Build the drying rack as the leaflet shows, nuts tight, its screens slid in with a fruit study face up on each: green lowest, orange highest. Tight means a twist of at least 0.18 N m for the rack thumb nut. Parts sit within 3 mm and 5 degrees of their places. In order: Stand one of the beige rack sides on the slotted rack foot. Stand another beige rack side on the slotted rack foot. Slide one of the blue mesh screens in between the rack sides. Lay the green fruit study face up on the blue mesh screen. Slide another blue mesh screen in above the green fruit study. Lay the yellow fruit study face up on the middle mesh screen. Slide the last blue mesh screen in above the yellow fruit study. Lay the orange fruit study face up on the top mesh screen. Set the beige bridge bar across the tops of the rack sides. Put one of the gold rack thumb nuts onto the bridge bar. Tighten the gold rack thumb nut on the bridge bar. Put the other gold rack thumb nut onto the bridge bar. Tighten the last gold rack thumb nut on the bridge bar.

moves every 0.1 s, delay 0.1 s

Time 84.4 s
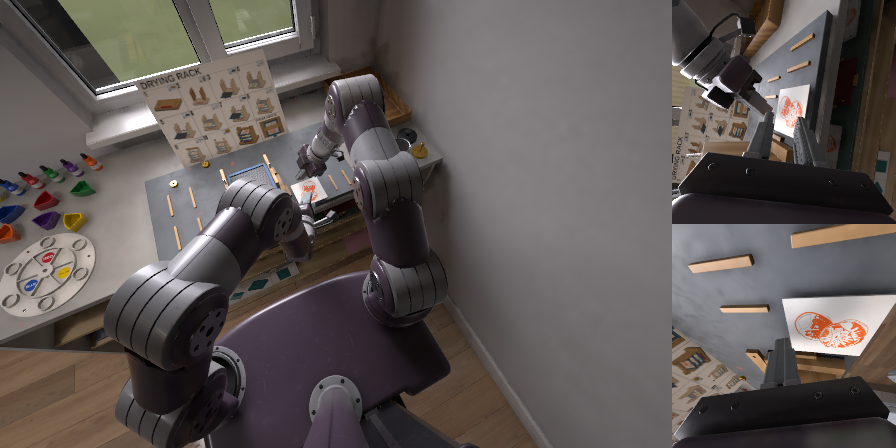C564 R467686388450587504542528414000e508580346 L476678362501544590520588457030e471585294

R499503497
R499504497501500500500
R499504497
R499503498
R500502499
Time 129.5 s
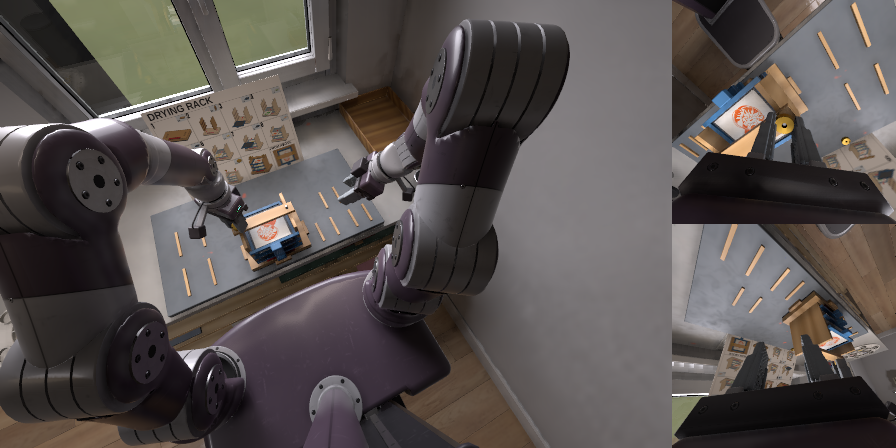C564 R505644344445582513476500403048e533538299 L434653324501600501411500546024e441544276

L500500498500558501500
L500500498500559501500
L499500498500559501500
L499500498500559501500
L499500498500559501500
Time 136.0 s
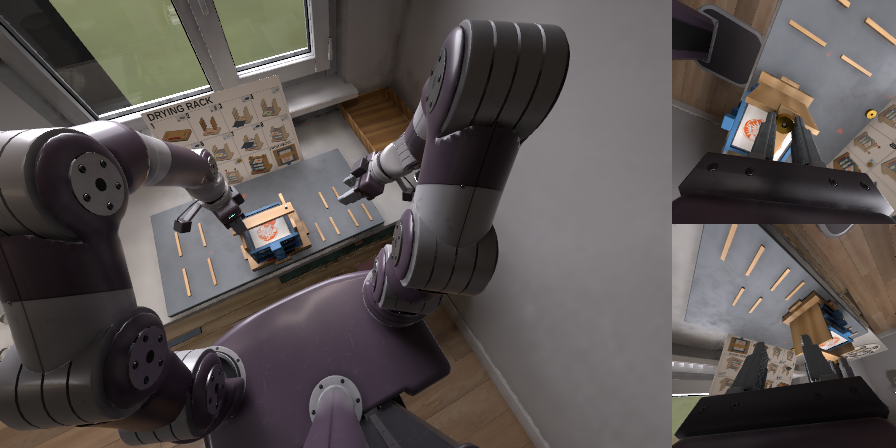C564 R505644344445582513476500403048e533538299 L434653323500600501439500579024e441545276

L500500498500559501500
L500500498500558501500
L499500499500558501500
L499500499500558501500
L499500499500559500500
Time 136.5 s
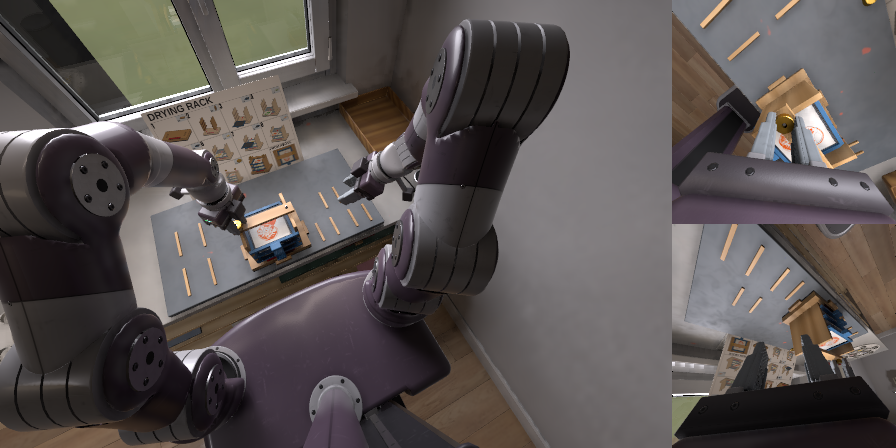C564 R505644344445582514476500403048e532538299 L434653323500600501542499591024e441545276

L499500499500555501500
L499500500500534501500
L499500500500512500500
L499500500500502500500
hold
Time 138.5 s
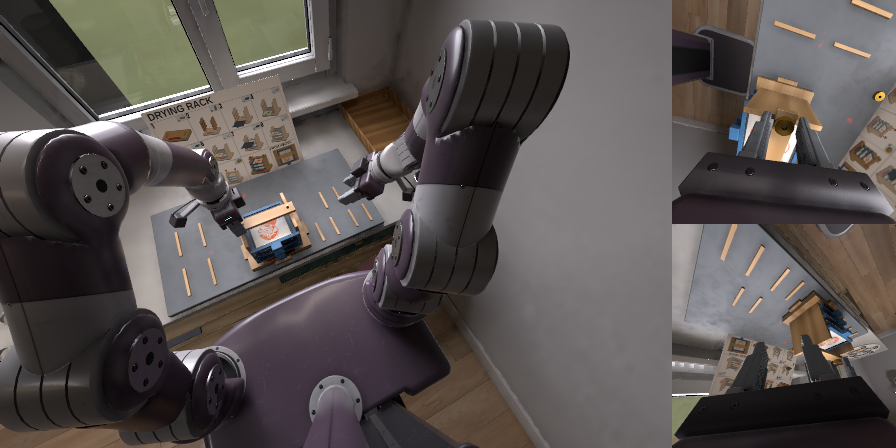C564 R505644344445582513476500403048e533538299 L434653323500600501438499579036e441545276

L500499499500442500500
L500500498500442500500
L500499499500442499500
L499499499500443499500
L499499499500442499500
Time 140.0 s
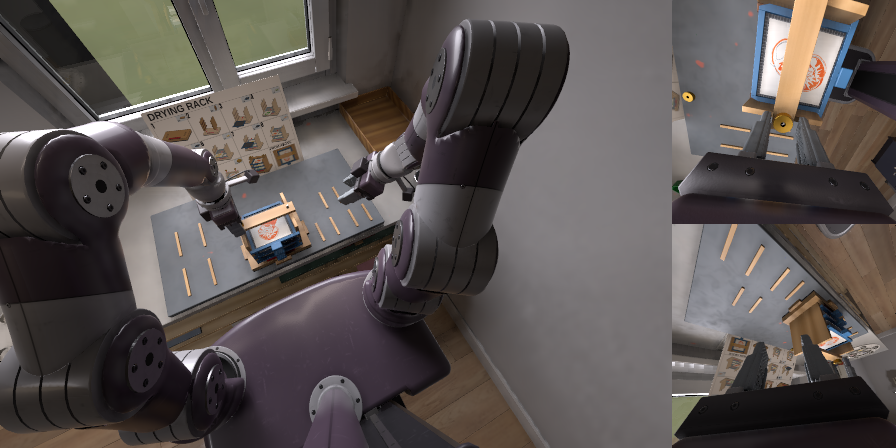C564 R505644344445582513476500403048e533538299 L434653323500600501548501412036e441545276

hold
hold
L500499499500505500500
L500499499501524500500
L500499498501545501500
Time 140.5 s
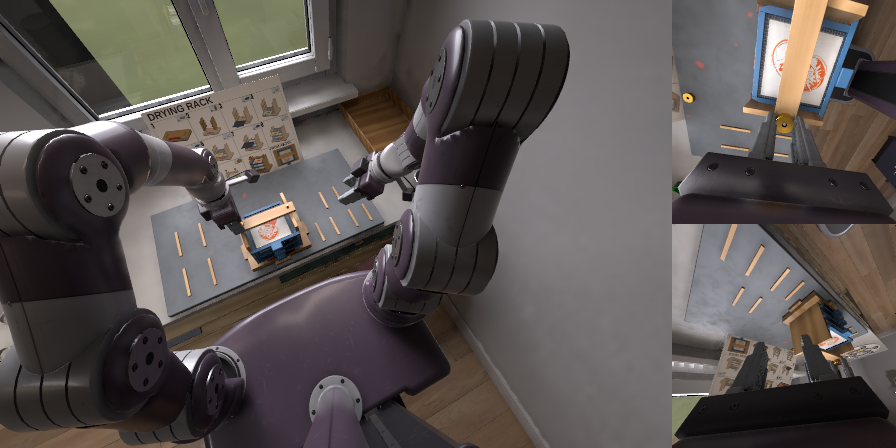C564 R505644344445582513476500403048e533538299 L434653323500600501542500409024e441545276

L500500498501556501500
L500500499500558501500
L500500499500557500500
L500500498500557500500
L500500498500557501500
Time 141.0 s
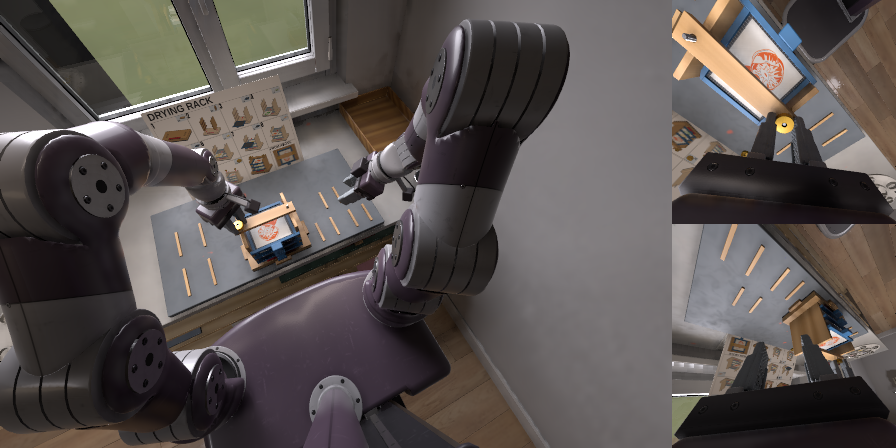C564 R505644344445582513476500403048e533538299 L434653323500600501453501411024e441545276

L500500498500557501500
L500500498500558501500
L499501498500558501500
L499501498500558501500
L499500498500557501500
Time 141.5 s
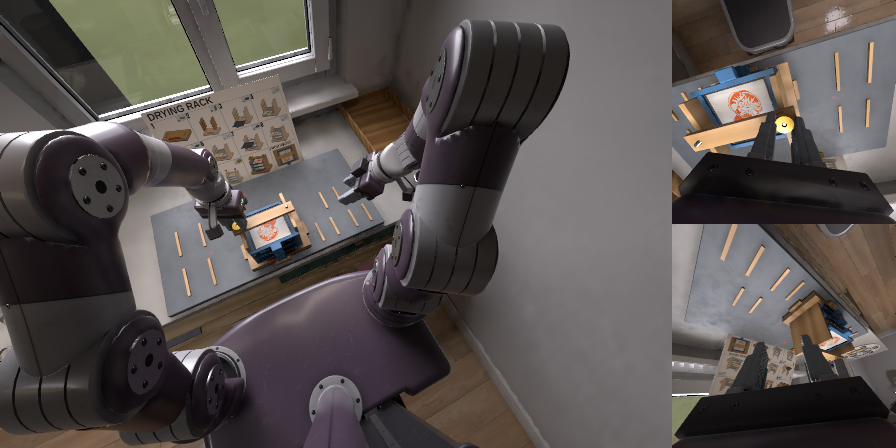C564 R505644344445582513476500403048e533538299 L434653324500600501400500509024e441545275

L500500498500557501500
L500500498500558501500
L500500498500558501500
L499500498500557501500
L499500498500558501500
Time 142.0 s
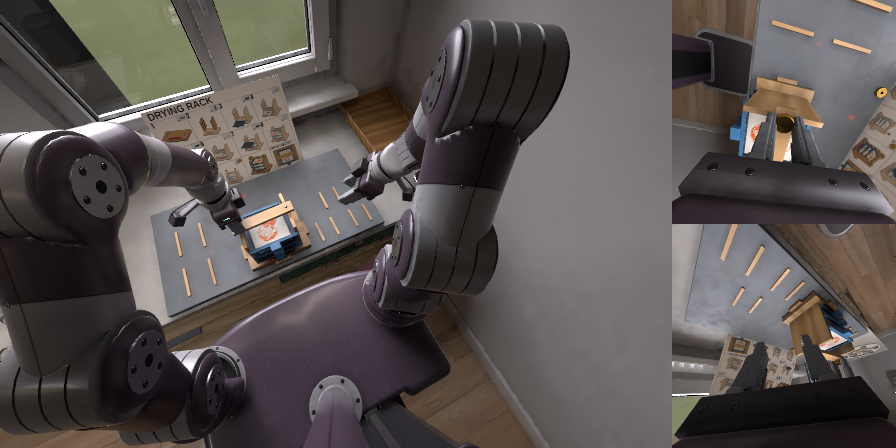C564 R505644344445582513476500403048e533538299 L434653323500600501459499591024e441545275

L500499499500481500500
hold
hold
hold
hold
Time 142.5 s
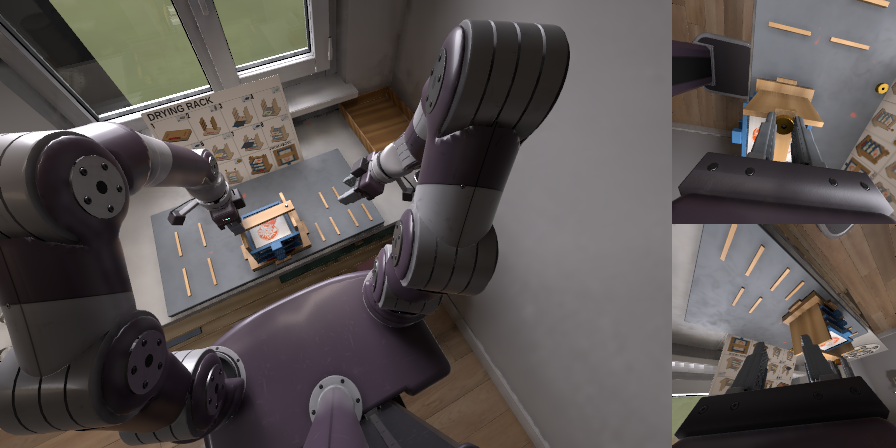C564 R505644344445582513476500403048e533538299 L434653323500600501454499589024e441545276

L500499499500502499500
L500499499500504499500
L500499499500505500500
L500499499500506500500
hold
hold
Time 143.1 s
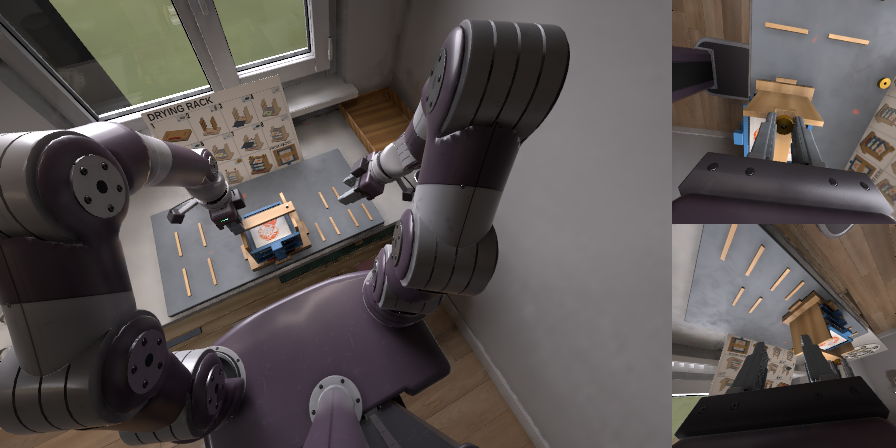C564 R505644344445582513476500403048e533538299 L434653323500600501460499592024e441545276

L500499499501502500516
hold
L500499498500501500500
hold
L500497499
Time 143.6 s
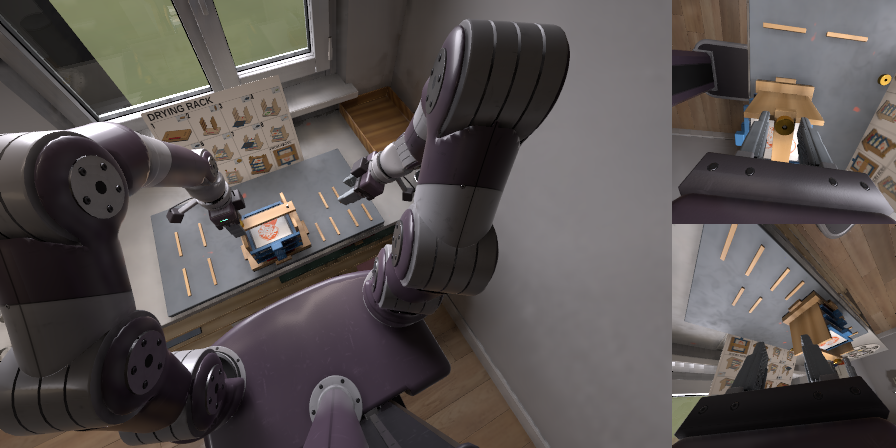C564 R505644344445582513476500403048e533538299 L434653323501600501462499592040e441545275

L500486499
L498476502501497500500
L486481518502482500500
L473493536503466500500
L467504544504458500500
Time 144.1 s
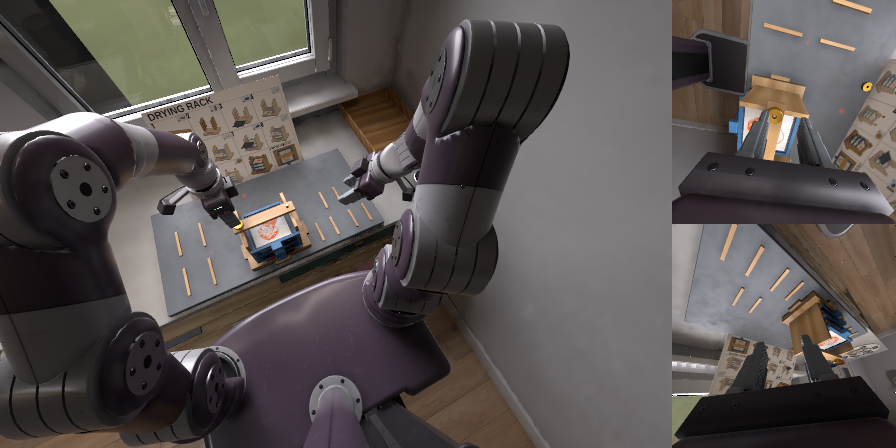C564 R505644344445582514476500403048e532538300 L430646329500600503446497584040e440543274

L466511545504456500503
L468519542503457499500
L470526539502458499500
L472533536502458499500
L474537534503459499500
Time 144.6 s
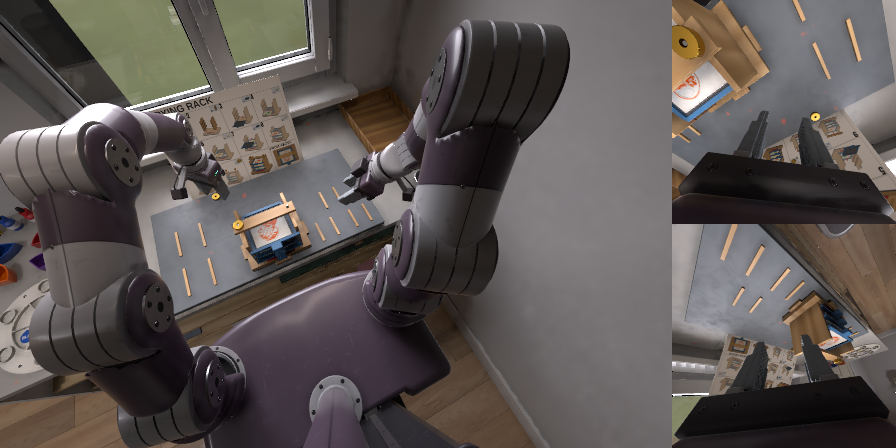C564 R505644344445582514476500403048e533538299 L413655351497600506402496521043e431557290

L474539534504459499500
L475538534505460499500
L475539534506460499500
L476536531506463499500
L485523519504476500500
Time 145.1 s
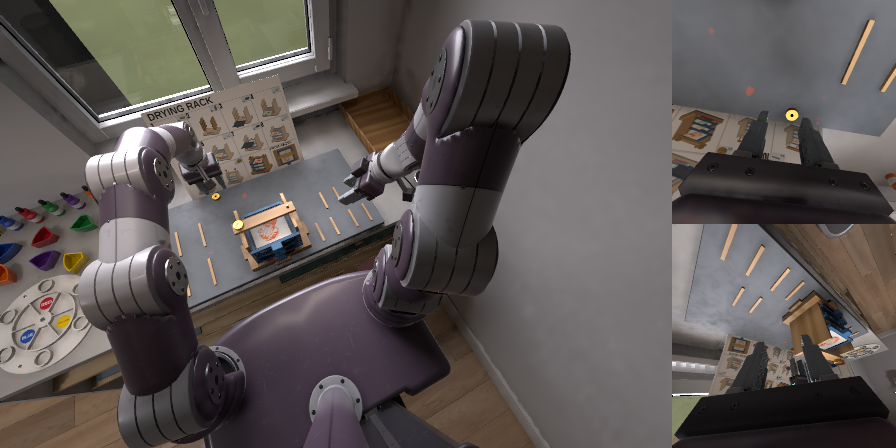C564 R505644344445582514476500403048e533538299 L399675368494599509414500449043e423581305

L495508506
hold
L500499499
hold
Re499504496 L498502499
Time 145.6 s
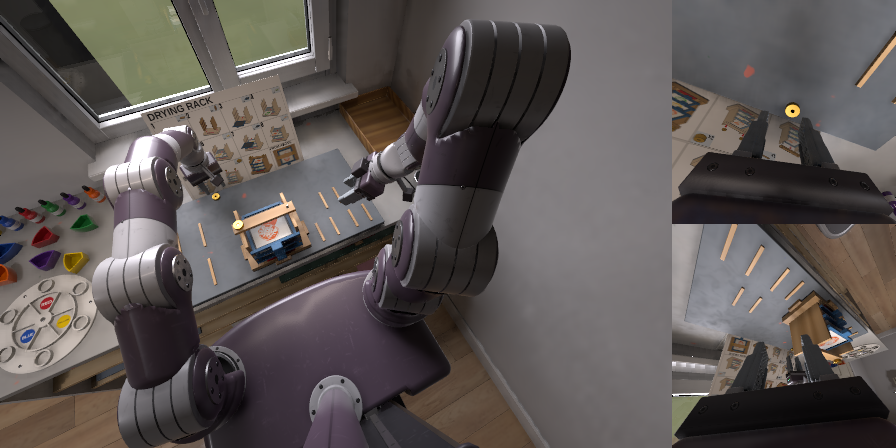C564 R505644344445582514476500403048e533538299 L396679372493599511422501438043e422590308

L494510498500498500500
L489519496499497500500
L489523497
L493525499500499501500
L497519501
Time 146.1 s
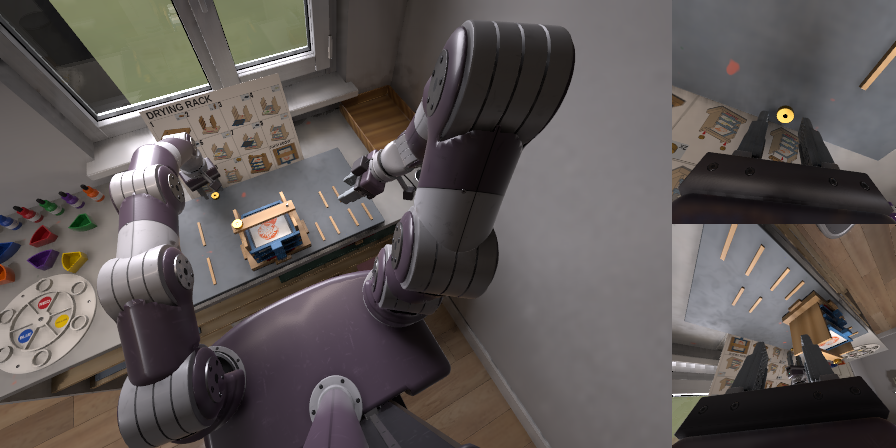C564 R505642344445582514476500403048e533537298 L393685371493599509423500436043e420596308

L499511500
L500504499
hold
hold
hold
L500499499500499500497
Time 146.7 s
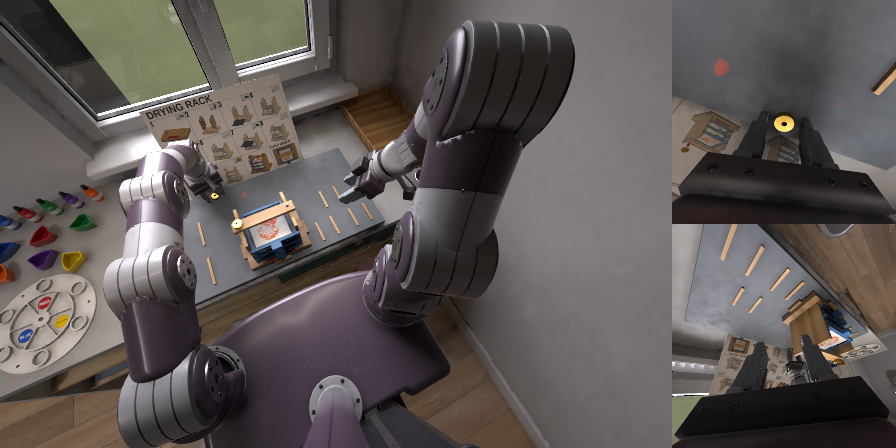C564 R505642344445582514476500403048e533537298 L392691371491599509424500435043e419601309

L500499499500499500496
L500499499500500500497
hold
L500499499501500500497
hold
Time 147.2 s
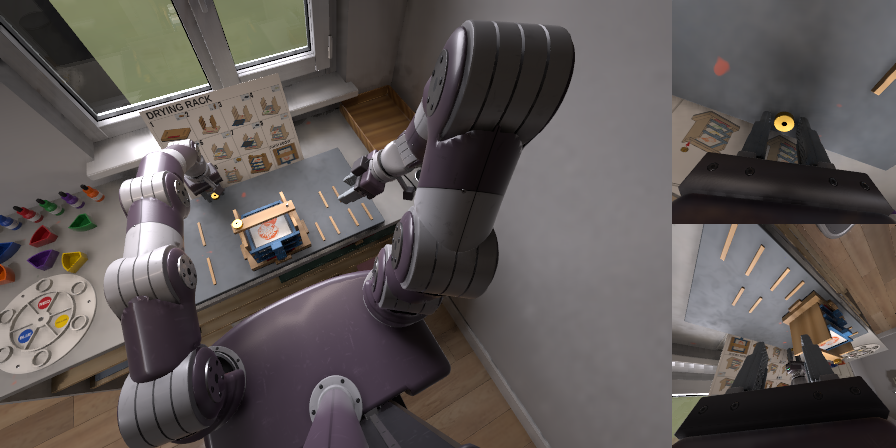C564 R505642344445582513476500403048e533537298 L392691371491599509424499435037e419601309

L500499499500500500497
hold
L500499499500500500497
hold
L501499499500500500497
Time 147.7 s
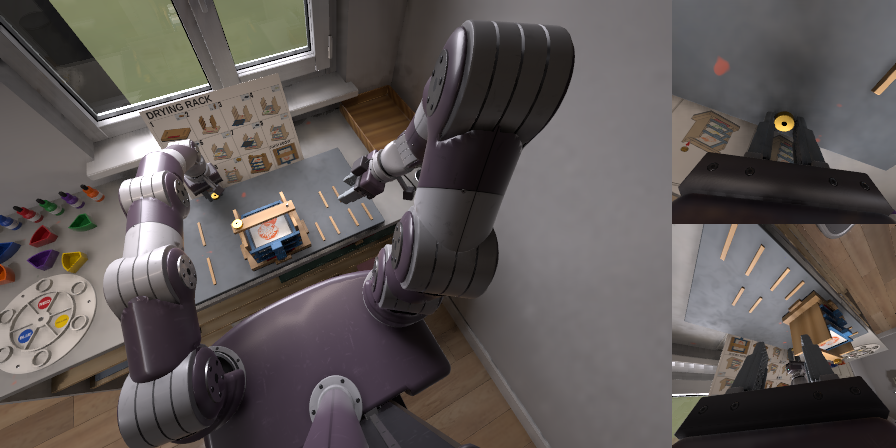C564 R505642344445582513476500403048e533537297 L392691371491599509424500435028e419601309

hold
L500499499500500500497
hold
hold
hold
L500494499
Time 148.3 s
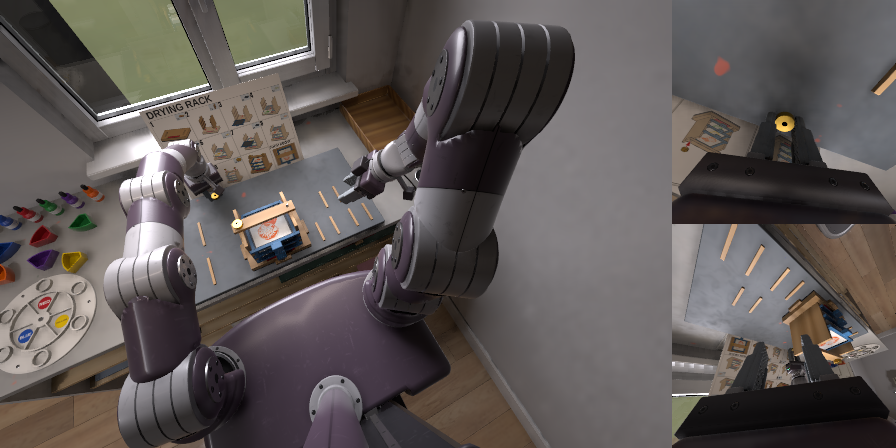C564 R505642344445582513476500403048e533537298 L392691371491599509424499435025e419601309

L500485499
L509473494500495499500
L526464486500486498500
L538459480499480498500
L542457478498479498500
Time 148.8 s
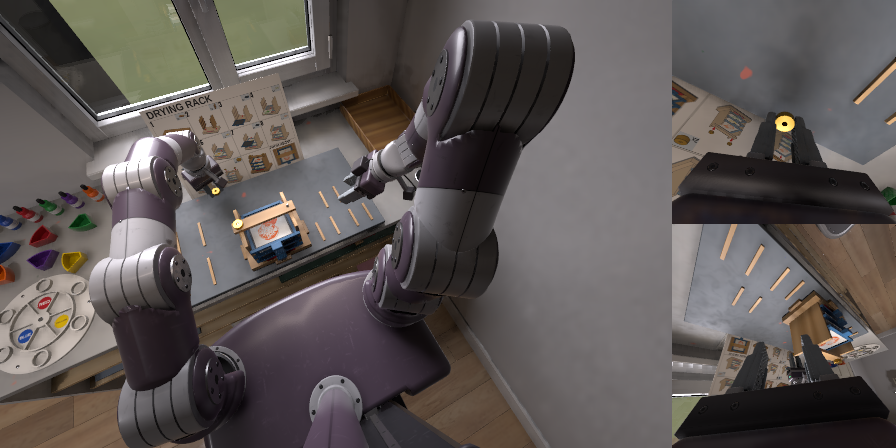C564 R505642344445582513476500403048e533537297 L399679368492599509433501425025e422589307

L542457478498479498500
L542458478498479499500
L541459477498479499500
L542458477499480499500
L544461477499481499500
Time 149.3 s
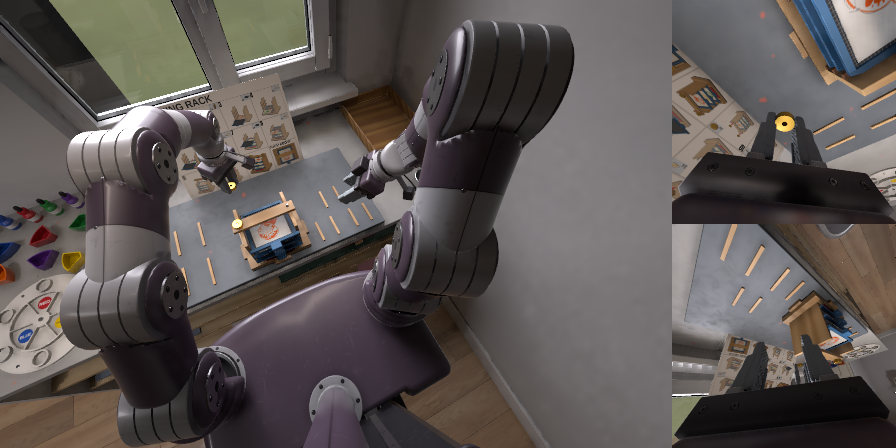C564 R505642344445582513476500403048e533537298 L421657358491599504466501406025e435565298

L547468475498482500500
L551477473499483500500
L553486472499485501500
L555493471499486501500
L555497471498487501500
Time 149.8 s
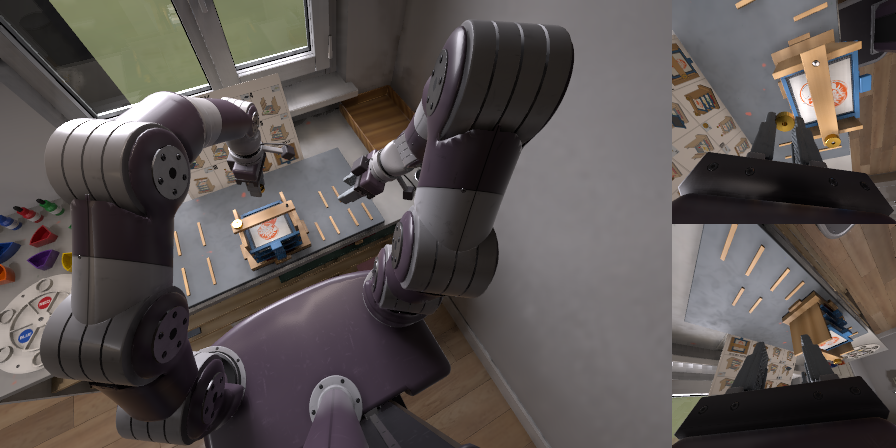C564 R505642344445582513476500403048e532537298 L445645347489599502494501400025e449552287

L543502477498490501500
L521509488
L505511496
L499506499
hold
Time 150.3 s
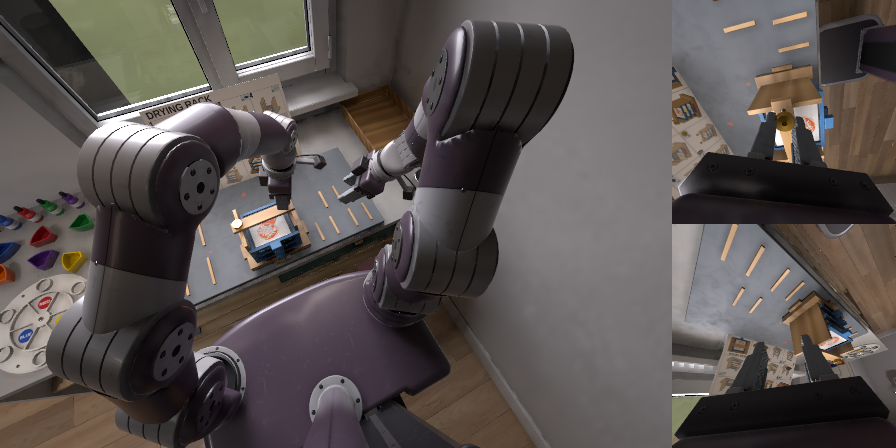C564 R505642344445582513476500403048e532537298 L463647339487599498508500400025e457551284

hold
L500499498
hold
L500500499500499500490
L500501500501499500490
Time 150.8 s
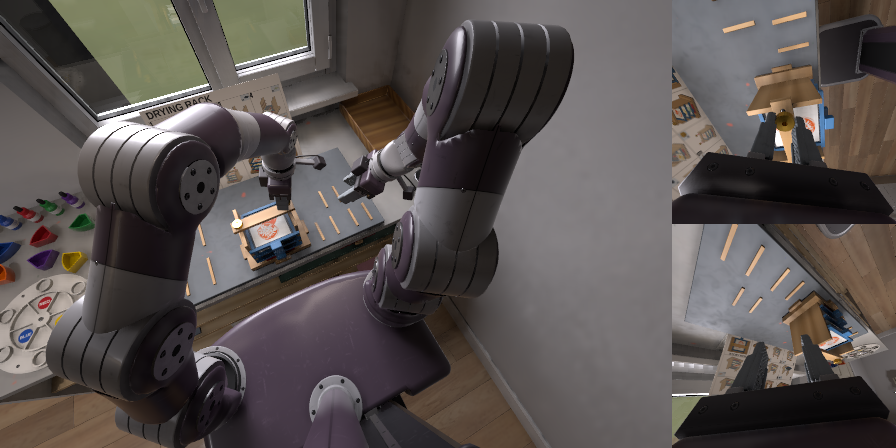C564 R505642344445582513476500403048e532537298 L463648339488599498508499400025e457551284

L501502501501500499490
L501502501
L500501500
L499502499
L498503498
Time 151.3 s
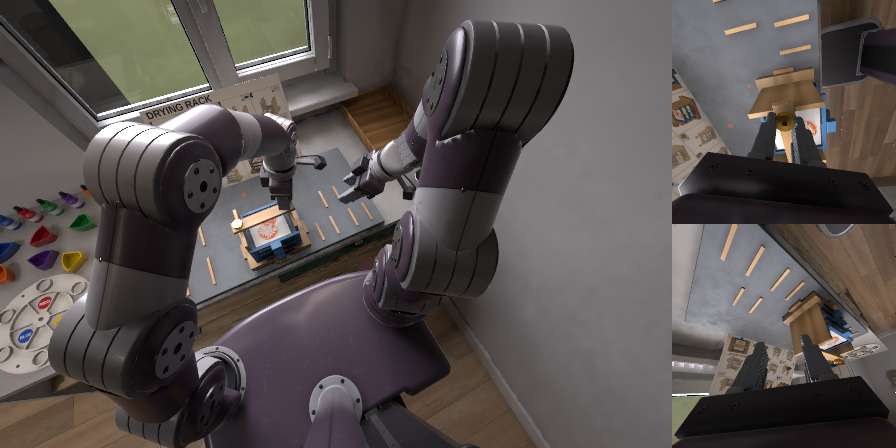C564 R505642344445582513476500403048e532537298 L463649340488599499508500400024e458552285

L499503498
L500503499
L500503499
L499504499
hold
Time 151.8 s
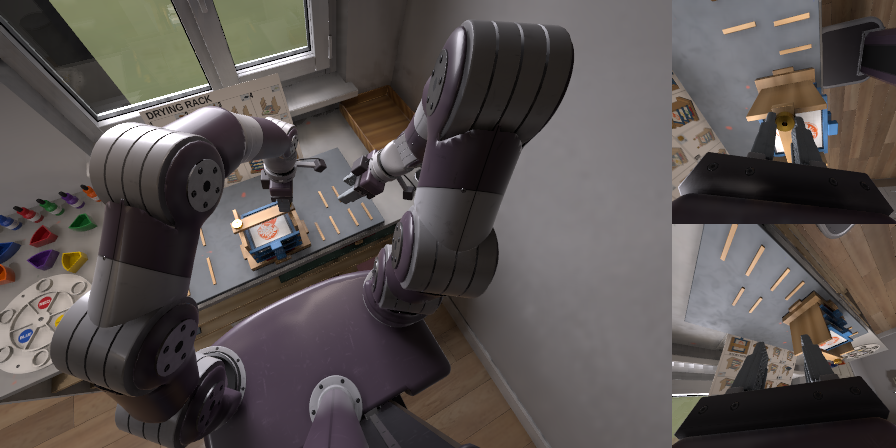C564 R505642344445582513476500403048e532537298 L463651340488599499508500400024e458553286

L499499499
hold
L500499499
hold
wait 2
L499499499500500500512
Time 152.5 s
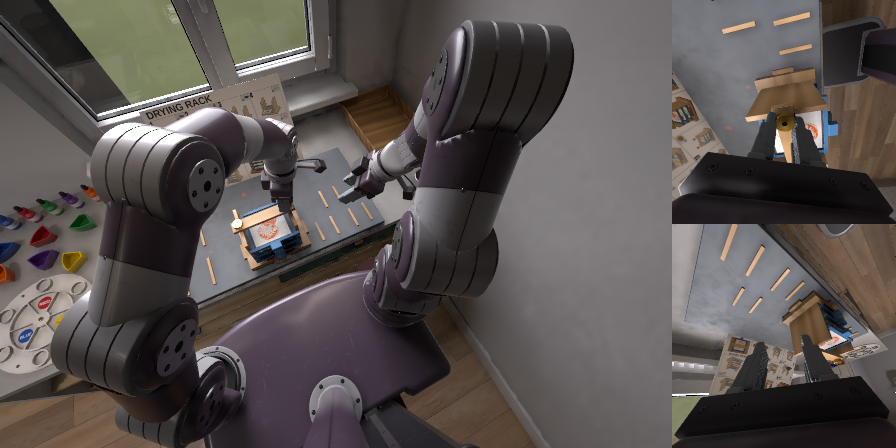C564 R505642344445582513476500403048e532537298 L463651340488599499508500400024e458553286

hold
hold
L501499498500500498500
L502499498500500495500
L502499499501499492500
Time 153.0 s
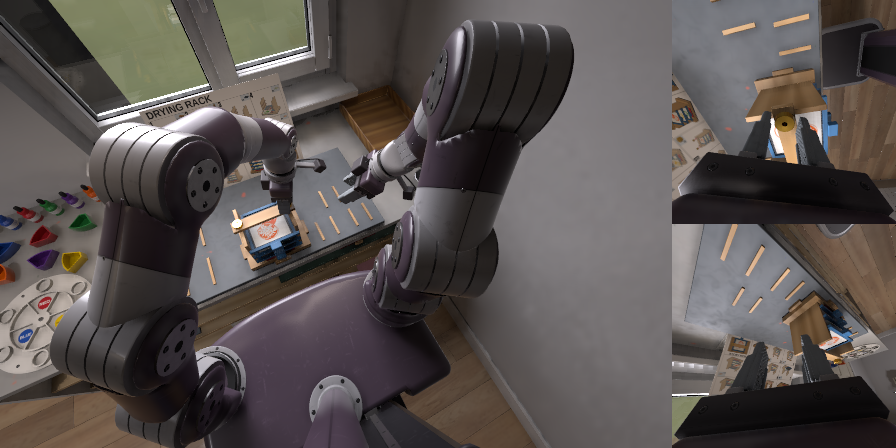C564 R505642344445582513476500403048e532537298 L463651339490600499508500400036e458553286

L501499499501499491500
L501499499501500494500
L500499499500500497464
hold
L500499499500500500500
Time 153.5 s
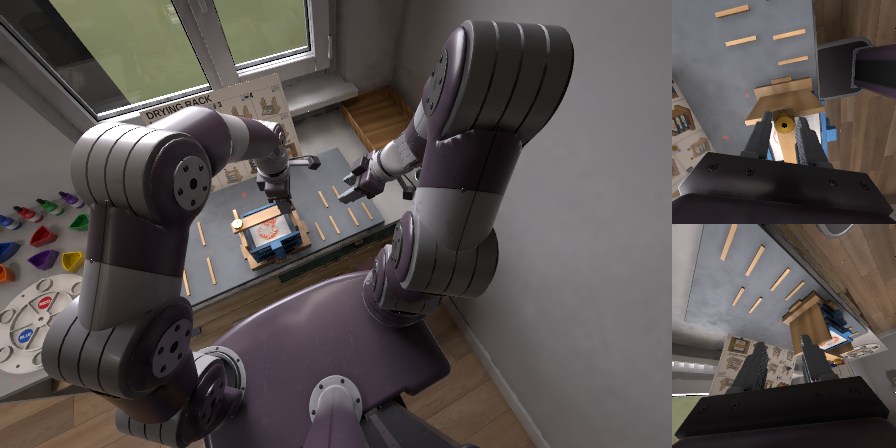C564 R505642344445582513476500403048e532537298 L464651340501600500509500400025e455552285

hold
hold
L500499499500515500500
L500499499501538500500
L500499498501552500500
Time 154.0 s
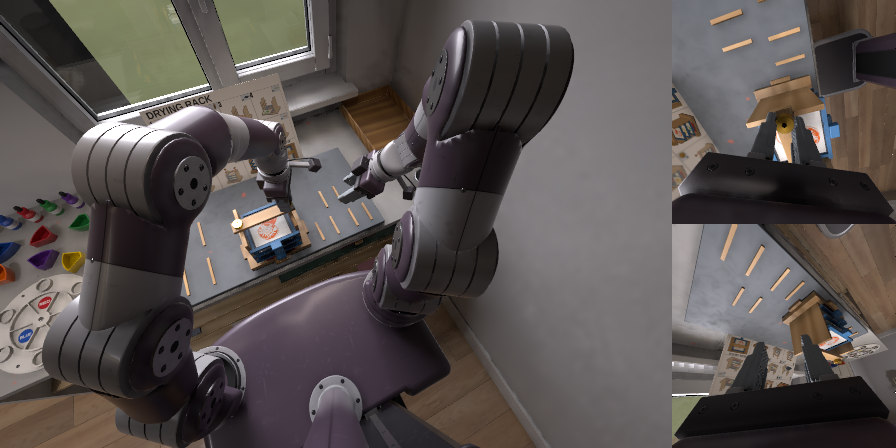C564 R505642344445582513476500403048e532537298 L464651340500600500493500400024e455552285

L500499498501557500500
L500500498500557500500
L500500498500557500500
L499500498500557500500
L499500498500557500500
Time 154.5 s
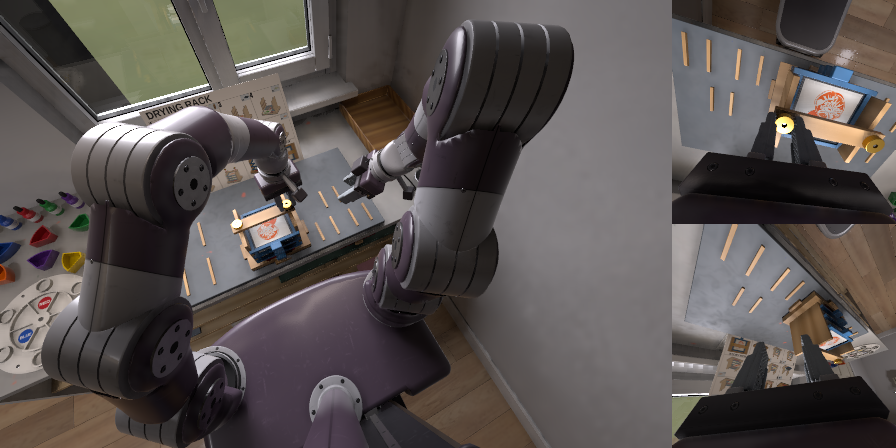C564 R505642344445582513476500403048e532537298 L464651340500600500410500457024e455552285

L499500498500557500500
L499500498501557500500
L499500498501557500500
L499500498500558500500
L499500499500558500500
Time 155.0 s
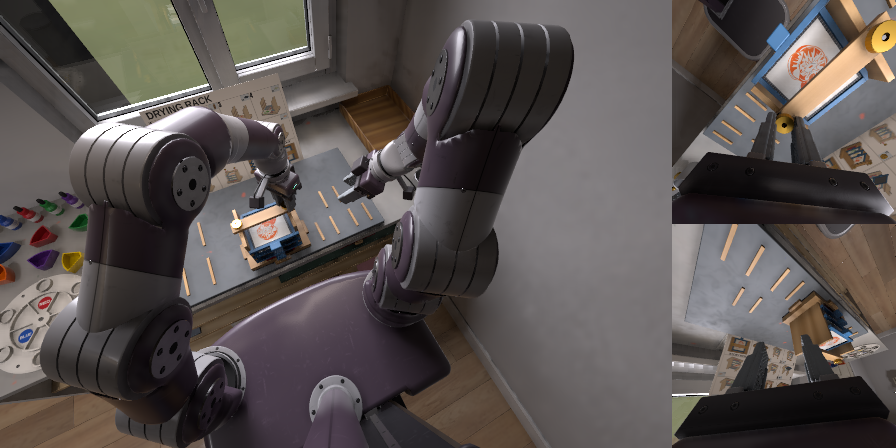C564 R505642344445582513476500403048e532537298 L464651340501600501419500558024e455552285

L499500499500557500500
L499500499500557500500
L499500499501557500500
L499500499501557500500
L499500499500558500500
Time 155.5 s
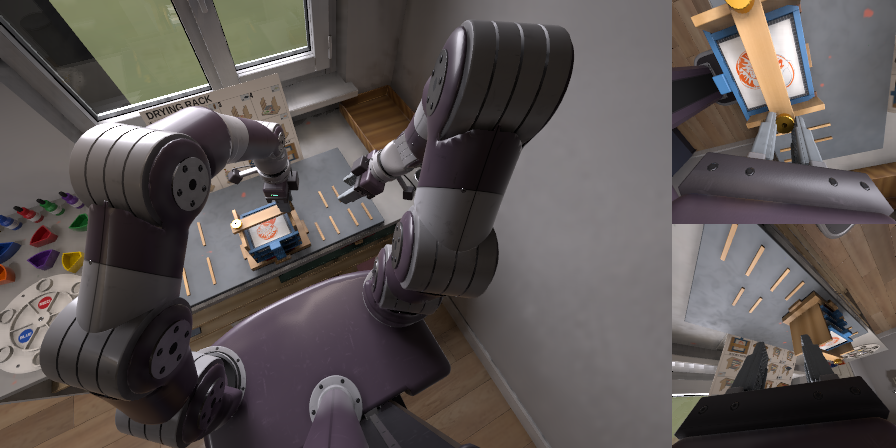C564 R505642344445582513476500403048e532537298 L464651340501600500511499599024e455552285

L499500500500558500500
L499501500500557500500
L499501499501557500500
L499501499501557500500
L499501500500542500500
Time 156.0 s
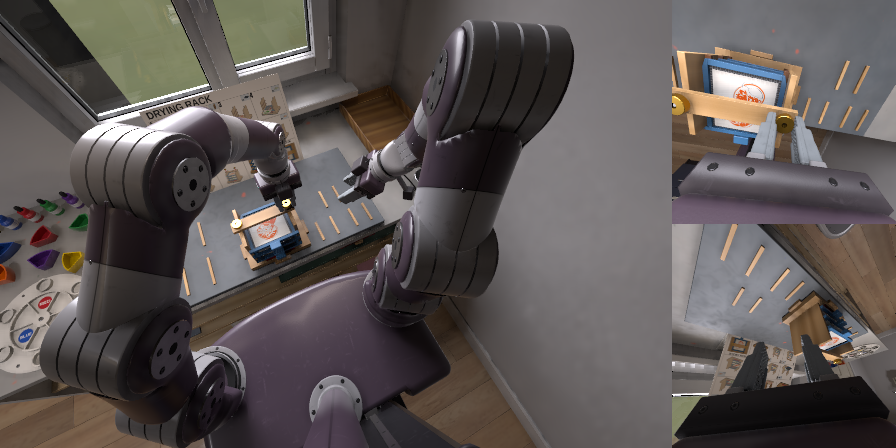C564 R505642344445582514476500403048e532537298 L464651339500600500593499538024e455552285

L499500500500519500500
hold
hold
L499499499500500500500
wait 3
L500499499500500500512
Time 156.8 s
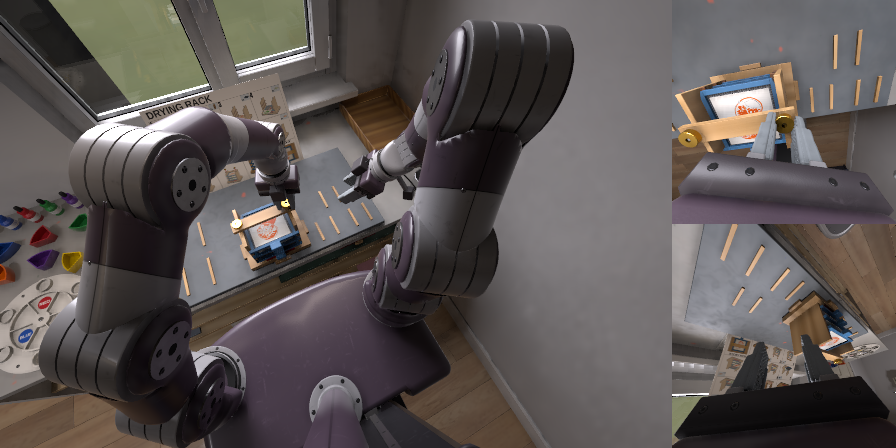C564 R505642344445582513476500403048e532537298 L464651339501600500599499511024e455552285

hold
hold
hold
L499500499500497500500
L499500499500478500500
L499500500500456500500
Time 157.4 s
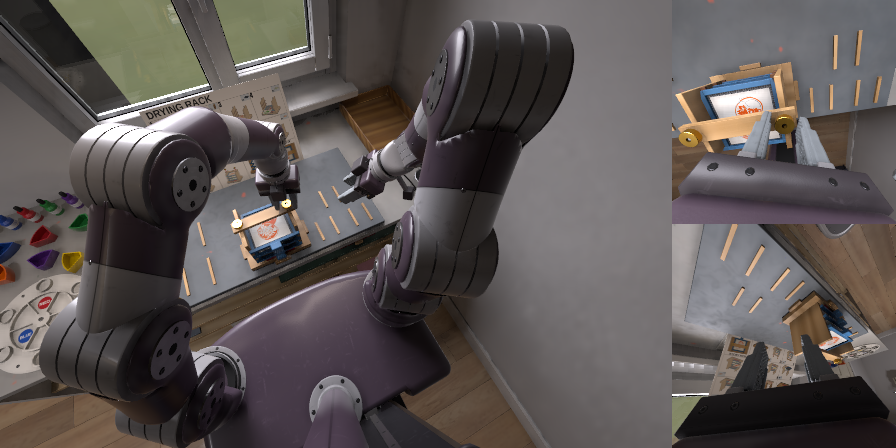C564 R505642344445582513476500403048e532537298 L464651339500600500599499512036e455552285

L499500500499444500500
L500500499499442500500
L500499498500441501500
L500499498500441501500
L500499499500442500500
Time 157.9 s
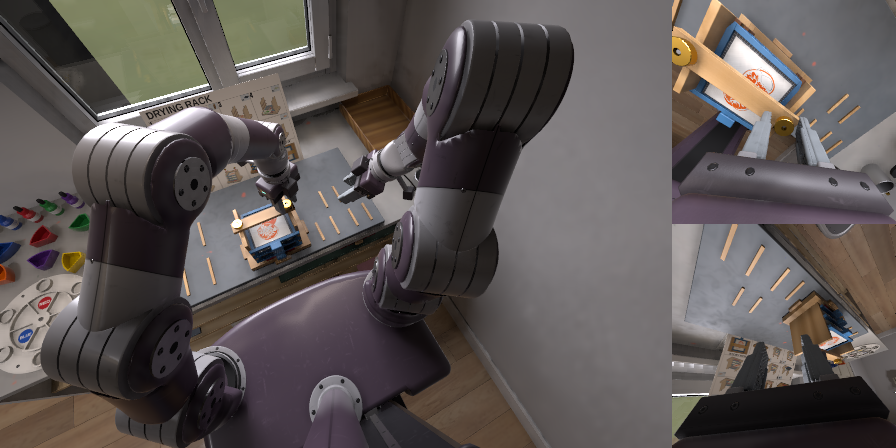C564 R505642344445582513476500403048e532537298 L464652339500600500546500589036e455552285

L499500499499441500500
L499500499499441500500
L500500499500441500500
L500499499500442500500
L500499498500442500500
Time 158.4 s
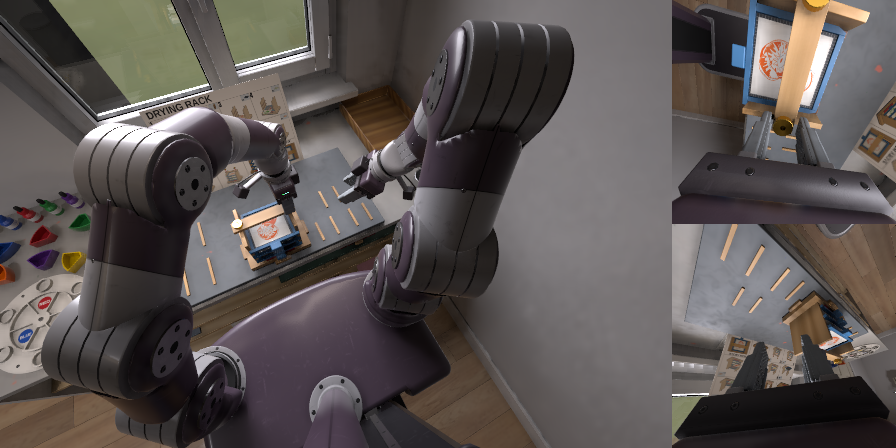C564 R505642344445582513476500403048e532537298 L464652340500600500443500582036e455553285

L499499499500442500500
L499499499500441500500
L500499499499441500500
L500499498499441500500
L500499499500441500500
